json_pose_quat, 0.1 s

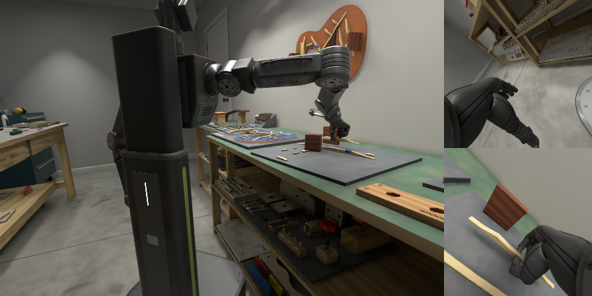R 443 -558 825, -1 0 -100, 79 -61 0, 0, tips 15 30 90, 16 47 92, 5 37 54, -8 35 49, -18 34 44. L 128 288 436, 6 5 -100, -98 -21 -7, 81, tips 13 10 103, 18 -89 104, 3 -90 105, -11 -90 102, -24 -88 86. Base. Camera -663 -513 1035, 88 42 -22, 42 -91 -5
{"right": {"position": [0.443, -0.558, 0.825], "rotation": [0.001, -0.898, -0.439, 0.003], "gripper": 0.000, "thumb": [0.015, 0.030, 0.090], "index": [0.016, 0.047, 0.092], "middle": [0.005, 0.037, 0.054], "ring": [-0.008, 0.035, 0.049], "little": [-0.018, 0.034, 0.044]}, "left": {"position": [0.128, 0.288, 0.436], "rotation": [0.037, -0.776, 0.629, -0.008], "gripper": 0.081, "thumb": [0.013, 0.010, 0.103], "index": [0.018, -0.089, 0.104], "middle": [0.003, -0.090, 0.105], "ring": [-0.011, -0.090, 0.102], "little": [-0.024, -0.088, 0.086]}, "base": [0.000, 0.000, 0.000]}

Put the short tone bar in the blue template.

{"right": {"position": [0.452, -0.541, 0.885], "rotation": [0.001, -0.876, -0.482, 0.002], "thumb": [0.015, 0.033, 0.088], "index": [0.016, 0.043, 0.089], "ring": [-0.009, 0.036, 0.048], "little": [-0.018, 0.035, 0.043]}}
